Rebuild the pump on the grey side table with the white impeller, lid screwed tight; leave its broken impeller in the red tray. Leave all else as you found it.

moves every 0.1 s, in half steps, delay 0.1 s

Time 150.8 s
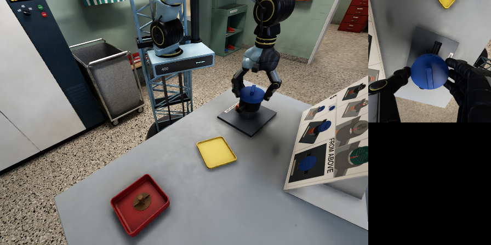C542 R561594395499600501415499552089t500443676i530546678m500555678r470547678e509448463

Rt500499500i500501500m500501500r500501500
Ri500501500r500501500
Rt500496500i500505500m500504500r500505500
Rt500492500i500513500m500507500r500513500
Rt500489500i500516500m500510500r500516500
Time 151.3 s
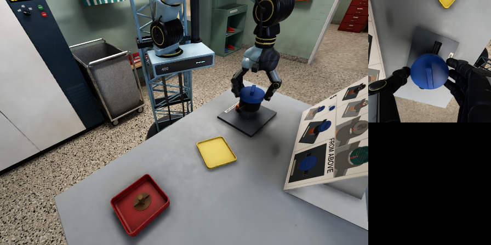C542 R562594395500600500415500552094t500441676i530549678m500558678r470550678e509448463

Rt500489500i500515500m500511500r500515500
Rt500494500m500507500r500508500
Rt500498500m500502500
Rm500499500
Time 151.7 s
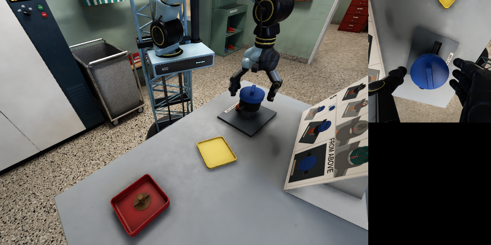C542 R561594395500600500415500552114t500431676i530566678m500568678r470566678e509448463

Rm500498500
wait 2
R498478501
R498456501
R498428501
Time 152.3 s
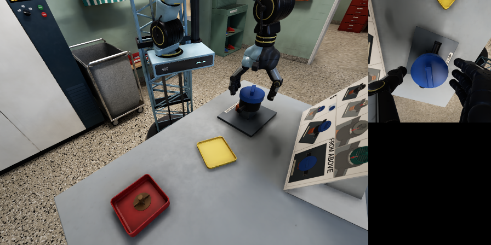C542 R561590395500600500415500552113t500431676i530566678m500567678r470566678e507446465

R499412503
R493402511
R483404523
R469420539
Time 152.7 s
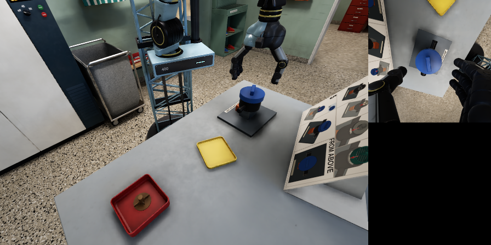C542 R560571397500600500415500552113t500431676i530566678m500567678r470566678e498442474

R460438548
R461462546
R470478536
R485494518
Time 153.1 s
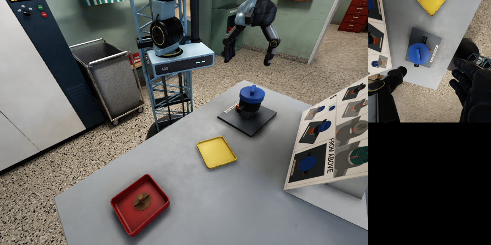C542 R552562405500600500415500552113t500431676i530566678m500567678r470566678e486438484

R496498506
hold
hold
hold
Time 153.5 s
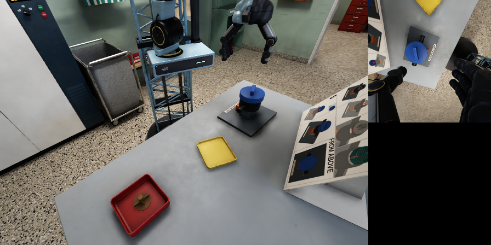C542 R552561406500600500415500552113t500431676i530566678m500567678r470566678e486438484

hold
hold
hold
hold
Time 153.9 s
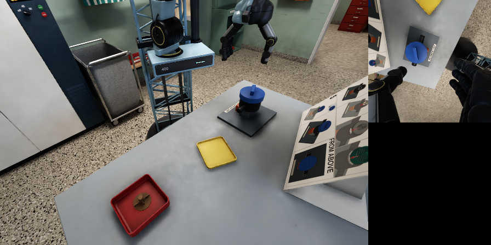C542 R552561406500600500415500552113t500431676i530566678m500567678r470566678e486438484

hold
hold
hold
hold
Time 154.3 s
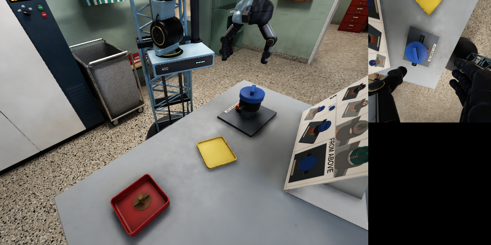C542 R552562406500600500415500552113t500431676i530566678m500567678r470566678e486438484

done
